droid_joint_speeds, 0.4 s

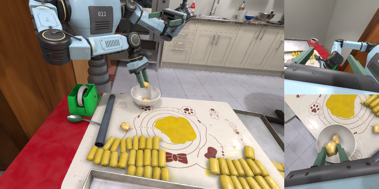R joints 74 17 -89 106 -130 82 73, 447 15 107, 40 13 -91, 28 -96 -1, 35. L joints 45 50 -28 113 -50 55 -41, 416 116 388, 5 -100 -7, -99 -6 11, 110. Torso joints 172. Camera 885 -445 472, -58 59 -56, 68 73 7

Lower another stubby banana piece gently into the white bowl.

[0.00, -0.02, 0.00, -0.01, 0.00, 0.00, 0.00, 0.69, 0.00, 0.00, 0.00, 0.00, 0.00, 0.00, 0.00, 0.00, 0.000]
